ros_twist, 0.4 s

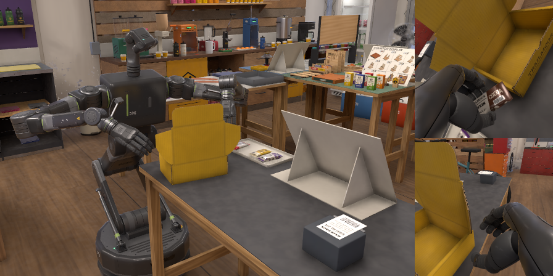R 525 -154 148, 12 65 -75, 98 6 21, 44, tips 15 18 124, 21 76 125, 4 77 126, -13 76 122, -28 79 109. L 501 211 132, 0 1 -100, -78 63 0, 33, tips 15 -22 124, 21 -71 126, 4 -70 125, -12 -70 122, -27 -68 109. Base. Camera 1794 -678 643, -80 50 -32, 53 84 -2

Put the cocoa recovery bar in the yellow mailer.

right_twist: {linear: {x: 0.000, y: -0.001, z: 0.000}, angular: {x: 0.00, y: 0.00, z: 0.00}}
right_gripper: {position: 0.044}
right_thumb: {thumb_x: 0.000, thumb_y: 0.000, thumb_z: 0.000}
right_index: {index_x: 0.000, index_y: 0.000, index_z: 0.000}
right_middle: {middle_x: 0.000, middle_y: 0.000, middle_z: 0.000}
right_ring: {ring_x: 0.000, ring_y: 0.000, ring_z: 0.000}
right_little: {little_x: 0.000, little_y: 0.000, little_z: 0.000}
left_twist: {linear: {x: 0.053, y: -0.175, z: -0.004}, angular: {x: 0.01, y: 0.00, z: -0.71}}
left_gripper: {position: 0.018}
left_thumb: {thumb_x: 0.000, thumb_y: 0.000, thumb_z: 0.000}
left_index: {index_x: 0.000, index_y: 0.000, index_z: 0.000}
left_middle: {middle_x: 0.000, middle_y: 0.000, middle_z: 0.000}
left_ring: {ring_x: 0.000, ring_y: 0.000, ring_z: 0.000}
left_little: {little_x: 0.000, little_y: 0.000, little_z: 0.000}
cmd_vel: {linear: {x: 0.000, y: 0.000}, angular: {z: 0.000}}
